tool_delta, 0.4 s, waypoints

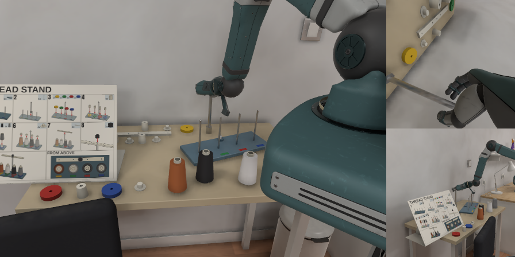R 79 349 1036, 30 44 85, -93 -6 36, 36, tips 15 21 124, 23 72 125, 6 72 125. Base. Camera 1309, 1 44 90, 100 -3 0

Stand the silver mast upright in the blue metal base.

R500500500505514502501t500500500i500501500m501500500 B500500500
